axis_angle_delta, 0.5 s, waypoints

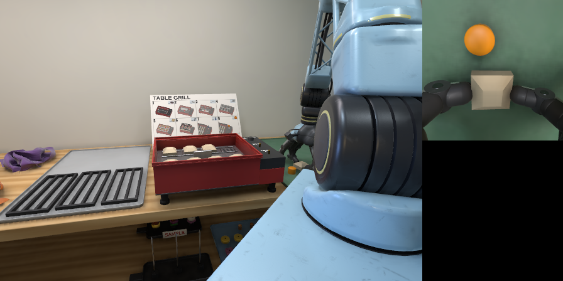R 266 -498 16, 4 -3 -100, 84 -54 5, 41, tips 0 -34 158, 30 106 171, 0 30 160, -30 107 171. Base. Camera 66 360 372, 57 -76 -30, -80 -60 0

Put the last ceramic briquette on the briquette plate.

position: 2.0 2.0 8.7; rotation: -0.94 0.28 -0.19 0.2; gripper: 2.6; thumb: 0.0 0.5 -0.2; index: 0.0 -0.7 0.4; middle: 0.0 -0.9 -0.3; ring: 0.0 -0.7 0.4
